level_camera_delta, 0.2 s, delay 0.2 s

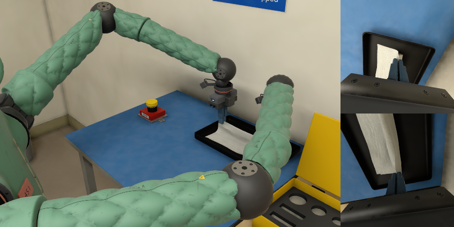R 324 677 1008, -1 100 0, 76 0 65, 2. L 174 677 1183, 0 100 0, 76 0 65, 2. Base. Camera 739, -2 48 88, 100 4 0

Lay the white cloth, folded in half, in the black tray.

R529533525500500499498 L529533524500500500498 B500500500
